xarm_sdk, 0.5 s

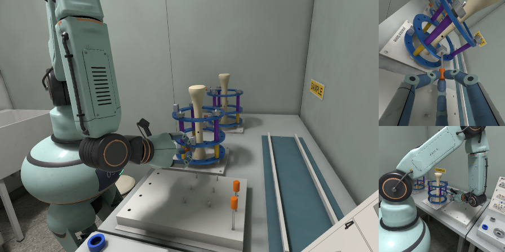R 380 -23 85, 36 85 -38, 92 -25 31, 9, tips 0 -12 146, 11 6 145, -10 6 145. Base. Camera 560 -535 349, -29 90 -33, 96 29 -6
arm.set_servo_cartesian([379.6, -23.0, 85.0, 140.2, -60.7, 110.8])
arm.set_gripper_position(51)
arm.move_thumb(0.0, -12.1, 145.7)
arm.move_index(11.3, 6.0, 145.4)
arm.move_middle(-10.4, 5.8, 145.4)
base.move(0.0, 0.0, 0.0)

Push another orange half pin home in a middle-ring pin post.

arm.set_servo_cartesian([378.9, -9.8, 85.0, 140.2, -60.7, 110.8])
arm.set_gripper_position(0)
arm.move_thumb(0.0, 1.5, 138.0)
arm.move_index(-4.1, -4.4, 135.3)
arm.move_middle(7.0, -3.9, 134.3)
